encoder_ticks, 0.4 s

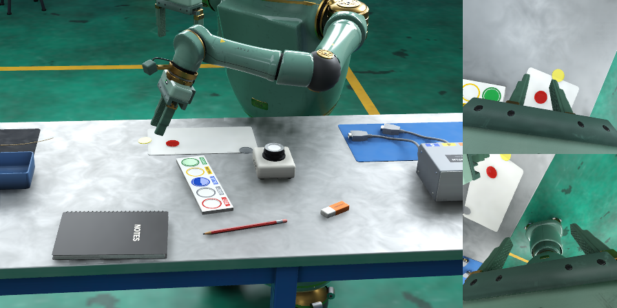R joints 139 19 -93 99 -97 114 -138, 462 -39 200, 0 0 -100, 0 -100 0, 110. L joints 102 26 -77 86 103 -94 53, 659 74 62, 33 -23 -91, -57 -82 0, 38. Torso joints 166. Camera 1820 1204 839, -70 -55 -46, -63 78 3
3628,2267,991,3176,947,3340,483,110,3211,2340,1174,3026,3220,978,2647,38,166

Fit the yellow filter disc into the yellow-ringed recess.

3628,2267,991,3176,947,3340,483,110,3182,2264,1165,2990,3179,1010,2622,38,166
